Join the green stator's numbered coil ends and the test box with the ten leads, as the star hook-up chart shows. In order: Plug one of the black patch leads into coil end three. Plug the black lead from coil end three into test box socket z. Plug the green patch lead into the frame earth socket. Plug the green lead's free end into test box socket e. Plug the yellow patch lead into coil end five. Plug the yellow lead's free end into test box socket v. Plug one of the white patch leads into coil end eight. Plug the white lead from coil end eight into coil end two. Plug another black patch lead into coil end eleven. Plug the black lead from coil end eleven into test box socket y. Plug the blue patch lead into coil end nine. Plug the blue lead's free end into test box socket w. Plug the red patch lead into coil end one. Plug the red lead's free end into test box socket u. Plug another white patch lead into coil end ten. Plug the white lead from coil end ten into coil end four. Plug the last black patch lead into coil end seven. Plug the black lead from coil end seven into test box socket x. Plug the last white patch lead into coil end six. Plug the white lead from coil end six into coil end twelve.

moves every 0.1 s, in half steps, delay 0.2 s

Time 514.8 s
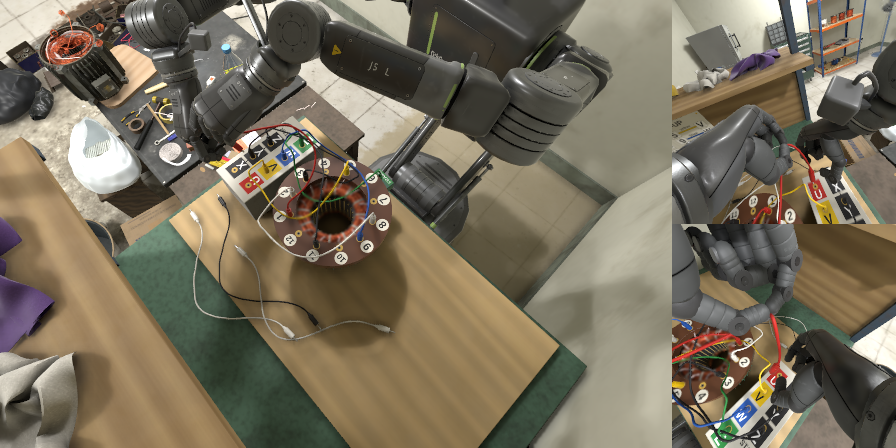C568 R441642348550587499461522411015t517526606i517568608m506543574r490540566l478539559e454619439 L446617338463591517574518565000t518460607i519448608m506455563r490457556l478459551e556591320

hold
hold
hold
hold
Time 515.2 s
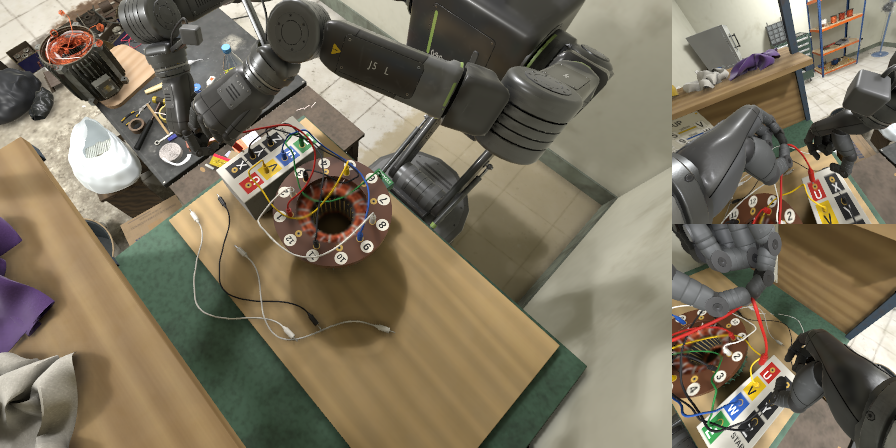C568 R438643351549587499461521410015t517526606i517568608m506543574r490540566l478539559e454620441 L446617338463591517574518565000t518460607i519448608m506455563r490457556l478459551e557591319

R516494486498500499500
R533492472i500499500
R541490469t500503499i500497498
R534490477501500498500t500501500i500499500
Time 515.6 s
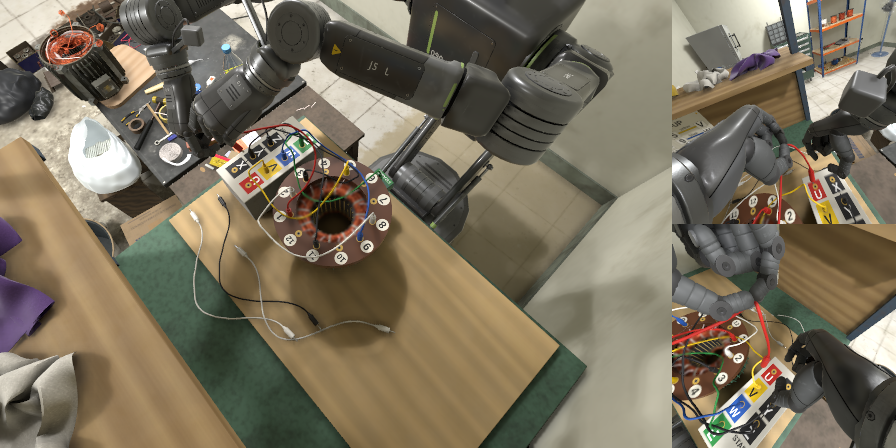C568 R440643349550587498461521410015t517526606i517568608m506543574r490540566l478539559e454620441 L446617338463591517574518565000t518460607i519448608m506455563r490457556l478459551e557591319

R522492489
R511496497500500500500
hold
hold
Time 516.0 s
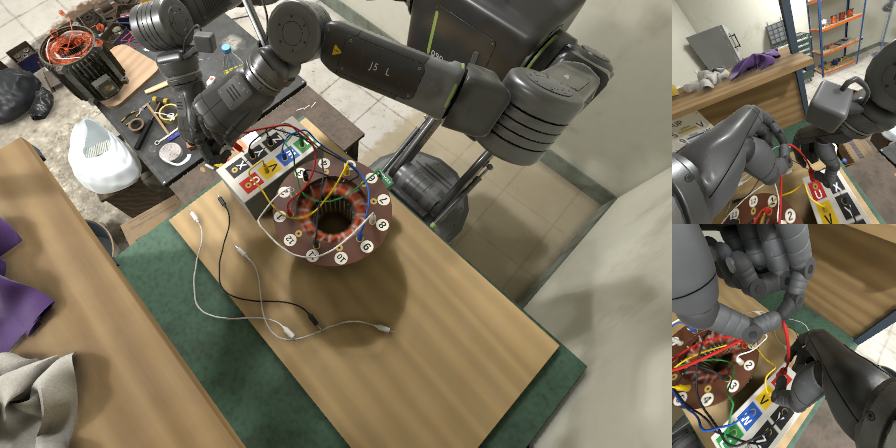C568 R445642345551586499461522410013t517527606i517567608m506543574r490540566l478539559e455619438 L446617338463591517574518565000t518460607i519448608m506455563r490457556l478459551e557591319

hold
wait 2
Ri500498499
R504498500t500504499i501495498m500500499r500500499l501500499
Rt500504500i501495500m500500501r500500501l501500500
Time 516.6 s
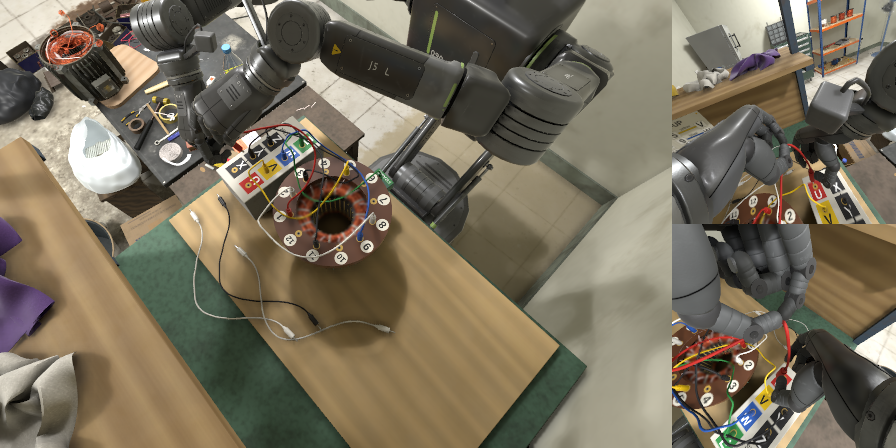C568 R445642345550586499461521410013t517527606i517567608m506543574r490540566l478539559e455619438 L446617338463591517574518565000t518460607i519448608m506455563r490457556l478459551e557591319

Rt500504500i500496500m500500501r500500501
Ri500496501m500500501r500500501
Rt500502500i500495500
Rt500502500
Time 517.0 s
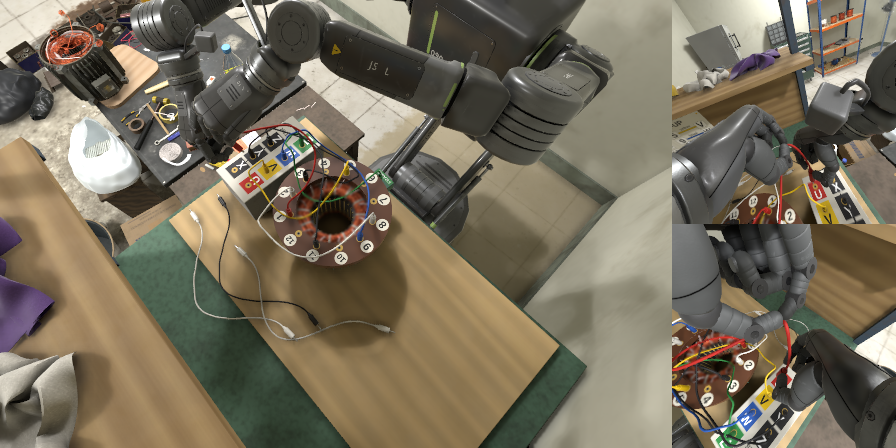C568 R445642345550586499461521410006t517531606i518562607m506543574r490540566l479539559e455619438 L446617338463591517574518565000t518460607i519448608m506455563r490457556l478459551e557591319

Rt500503500i501495500
Rt500503500i500495500
Rt500499500i500499500
Rt501503498i501497497m500500498r500500499l500500499
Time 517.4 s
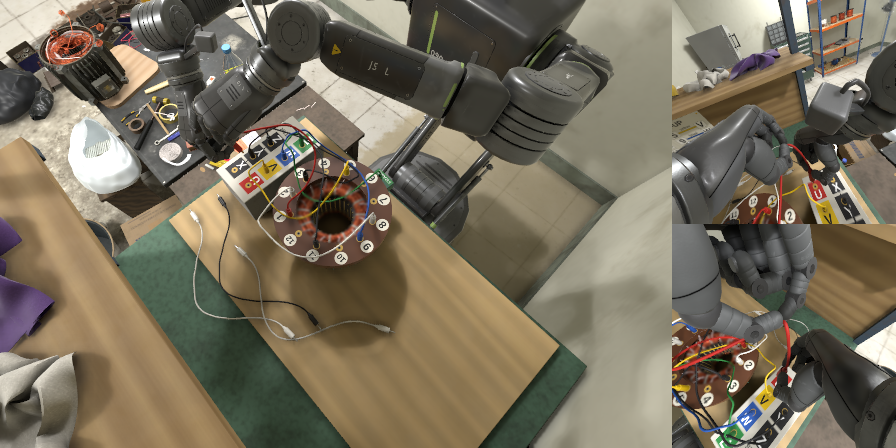C568 R445642345550586499461521410001t517534606i519557608m506543574r490540566l479539559e455619438 L446617338463591517574518565000t518460607i519448608m506455563r490457556l478459551e557591319

Ri501497497m500500497r500500497l500500498
Rt501505498i501496498
Rt500505498i501495498m500500497r500500497l500500498
Rt500506498r500501498
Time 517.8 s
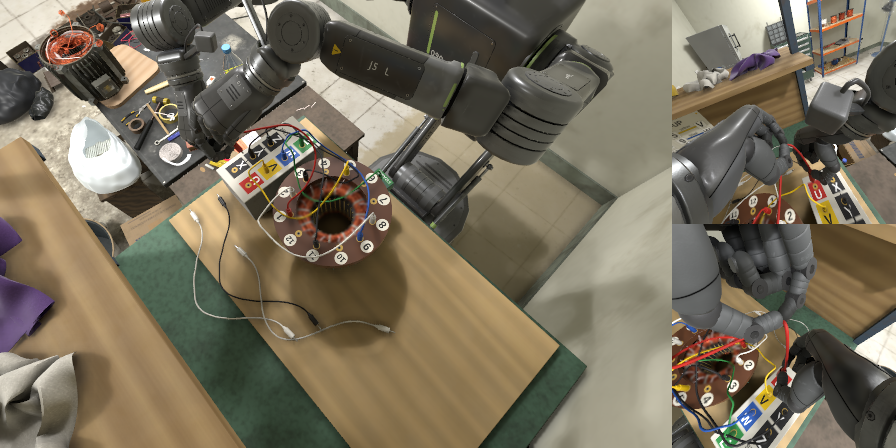C568 R445642345550586499461521410001t518534606i519556607m507543572r490540564l479539558e455619438 L446617338463591517574518565000t518460607i519448608m506455563r490457556l478459551e557591319

Rt500507497i501494497m500500498l500501498
Ri501493496r500501499
R501498498497500505500t501508496i501492496m500500498r500500499 L504500497
R497498494493502517500 L505506494
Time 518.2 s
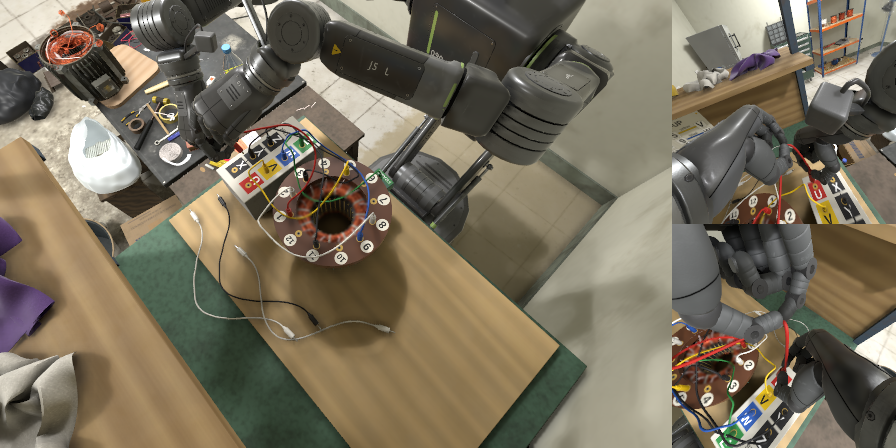C568 R445642345550586499461521410001t518534607i519556608m507543570r490541562l479540556e455619438 L446617338463591517574518565000t518460607i519448608m506455563r490457556l478459551e557591319

R493504492491502525500t501510495i501491495r500500499l500500499 L509516491
R490512488490502528500 L515530492
R493534492492502523500t501511494i502490494m500501499r500501498e495510518 L521552495
R499560497495502513500e494522524 L521576500
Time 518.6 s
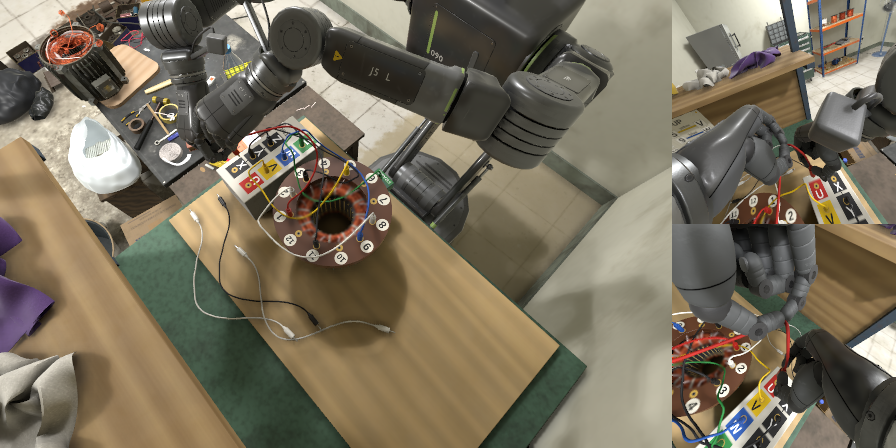C568 R443643344539592494458512410001t518534607i518556608m507543568r490541561l478540555e454619440 L447620337463591517574518565000t518460607i519448608m506455563r490457556l478459551e557592318

R503578499496500507500t501512493i502488493m500501498l500501499e493534517 L518590500
R502586501498500504500t501511494i501490494m500500497r499501498l500501498e495540513 L511590501
R504578500498500504500t501509496i500492495m500500497r499501497 L506578501
R504564502l500501498 L504564502
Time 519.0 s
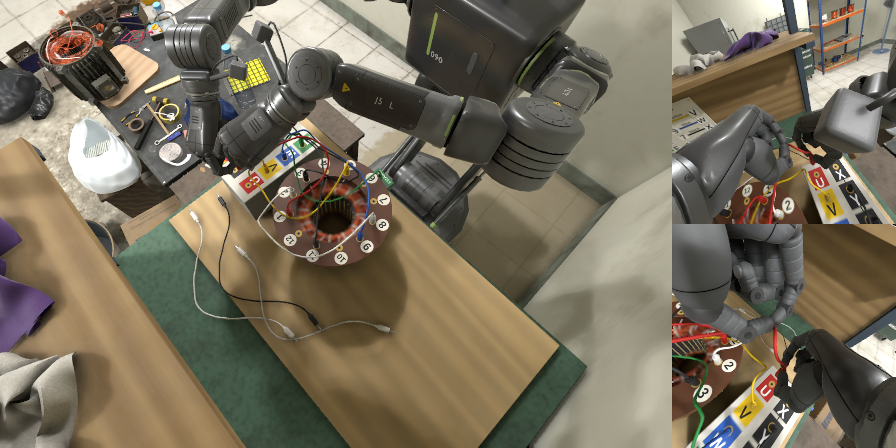C568 R442656343531595491457505410001t517534607i522555609m507545566r490542559l478541554e453624444 L450636337463591517574518565000t518460607i519448608m506455563r490457556l478459551e559597313

R504540500m500501498 L504542502
R504516500l500500499 L503518499
hold
hold
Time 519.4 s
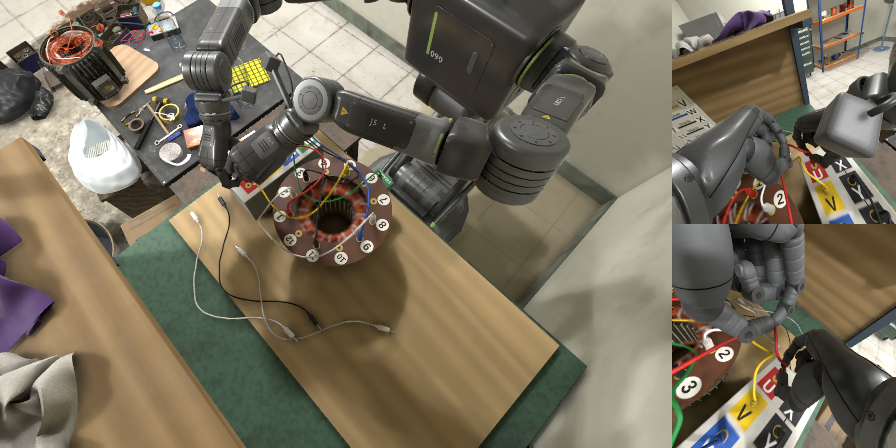C568 R442668343530595490457504410001t517535607i520556609m507545563r490543557l478542552e453630447 L450647337463591517574518565000t518460607i519448608m506455563r490457556l478459551e558603311

L504498500
R503498499
hold
R503498499
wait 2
R500504500497500505500 L503508499
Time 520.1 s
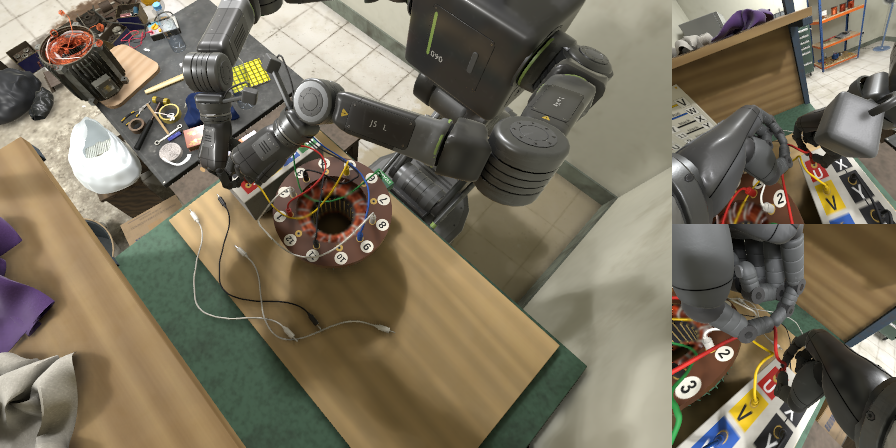C568 R442668343530595490457504410001t517535607i520556609m507545563r490543556l478542551e453630447 L450648337463591517574518565000t518460607i519448608m506455563r490457556l478459551e558604311

R500512500495500509500 L500520500e494504503
R502518501496500507500 L500528500e495508502
R502514501 L502522501
R502508501 L504514500
Rt502509495i500490494r500501499 L503502499
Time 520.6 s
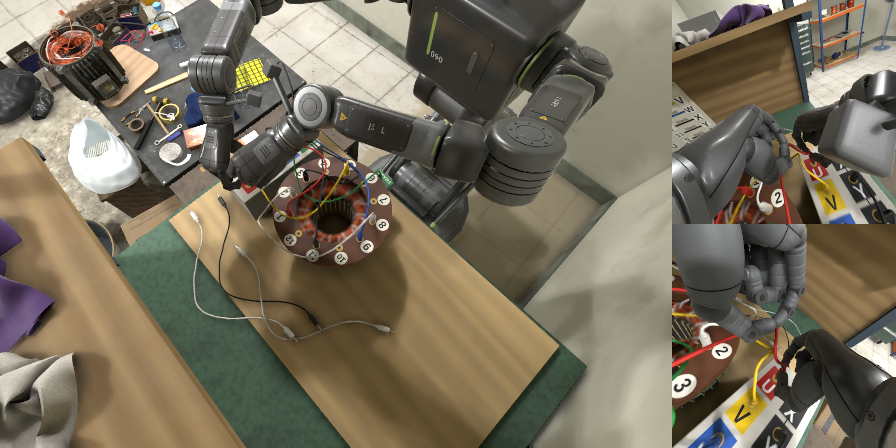C568 R441671343526596488457501410001t517535607i520556609m507545563r490543556l478542551e453632448 L449651337463591517574518565000t518460607i519448608m506455563r490457556l478459551e558604311

Rt503511494i501489493
R503504499t502513493i502488492
Rt502515492i503487491
Rt501516491i501485490
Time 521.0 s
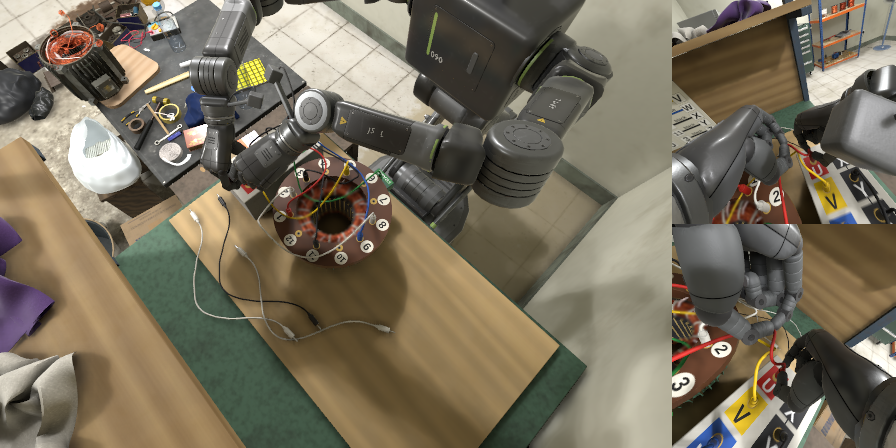C568 R441671343526596488457500410001t518534607i519556608m507545563r490543556l478541551e453632448 L450653337463591517574518565000t518460607i519448608m506455563r490457556l478459551e558606311

Rt502518490i502483489
L504498497
hold
hold
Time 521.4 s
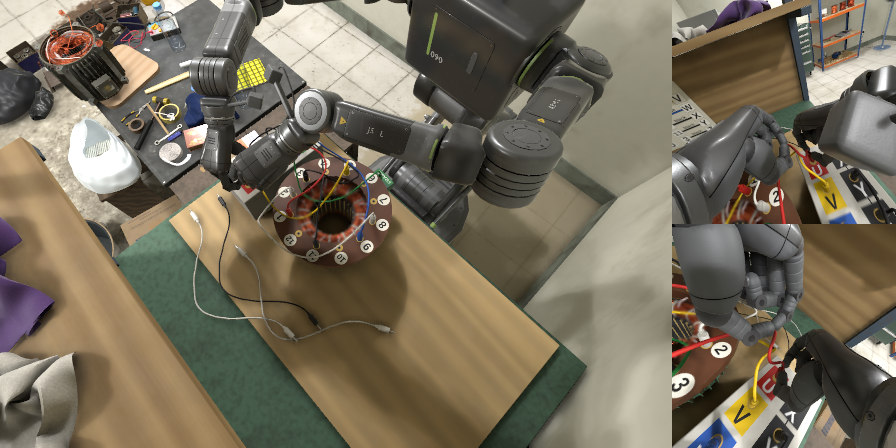C568 R441671343526596488457500410001t519534607i519556608m507545563r490543556l478541551e453632448 L450653337463591517574518565000t518460607i519448608m506455563r490457556l478459551e558606311

hold
R504508502t503525483i505478482
R504514502t504527481i506476480
R503520504t504528480i506475479
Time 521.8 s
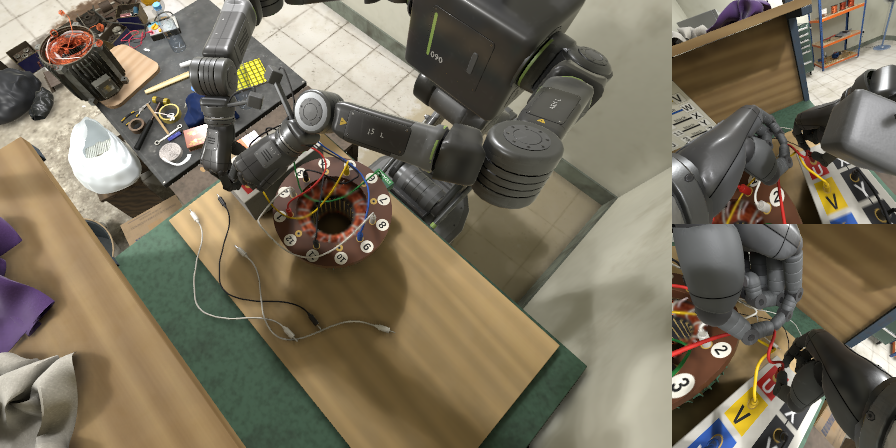C568 R441671343526596488457500410001t519534607i519556608m507545563r490543556l478541551e453632448 L450653337463591517574518565000t518460607i519448608m506455563r490457556l478459551e558606310

R503524504
R504526505
R504530505
R503530504
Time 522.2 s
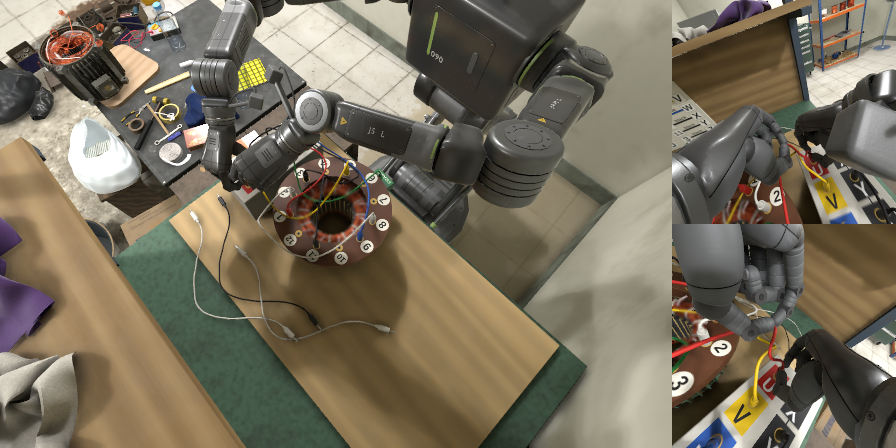C568 R441672343526596487457499410001t520535607i519556608m507545563r490543556l478541551e453633448 L450653337463591517574518565000t518460607i519448608m506455563r490457556l478459551e558606310

hold
hold
R506530505
R506532505
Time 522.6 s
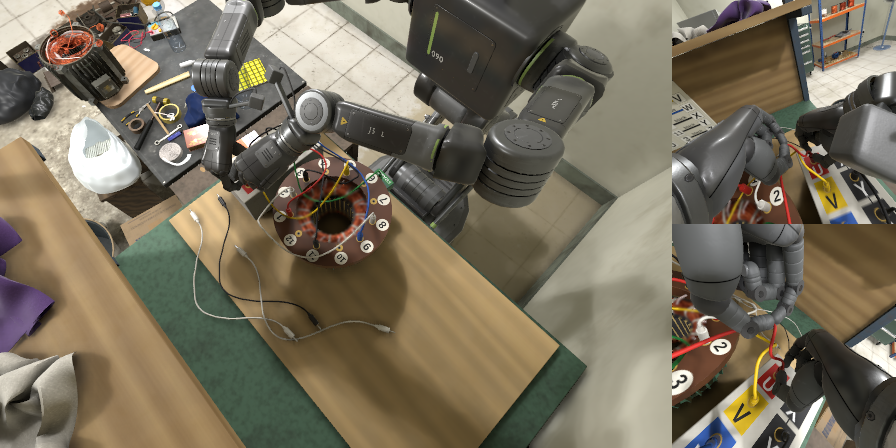C568 R441673343525596486457499410001t520534607i519556608m507545563r490543556l478541551e453634449 L450653337463591517574518565000t518460607i519448608m506455563r490457556l478459551e558606310

R506534505
hold
hold
hold
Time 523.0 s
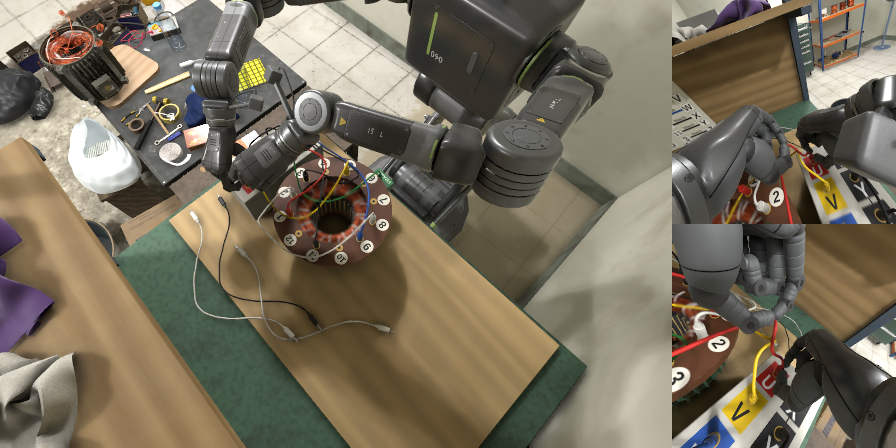C568 R441674344526596486456499410000t519535606i519556608m507545563r490543556l478541551e453634449 L449653337463591517574518565000t518460607i519448608m506455563r490457556l478459551e558606310

R508510497t501523485i505477484l501501499e501496494
R507498495t501517491i504483490e501490494
R507496495t500506497i501494497l500499500
Rt500500499i500501499l500499501
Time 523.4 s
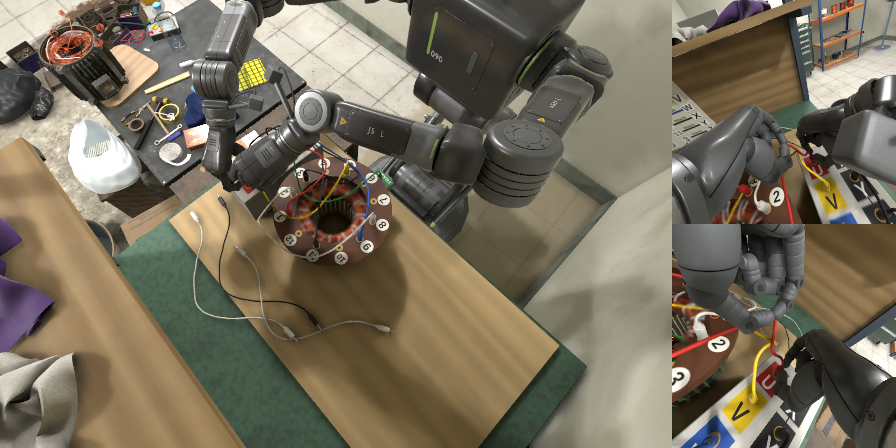C568 R441674344526596487456500410000t519535606i519556608m507545563r490543556l478542551e453634449 L450653337463591517574518565000t518460607i519448608m506455563r490457556l478459551e558606310

Rt500499499i500502499
Rt501498500i500503500
Rt501497500i500503500
Rt500494500i499507500m500499502r500499501l500500501
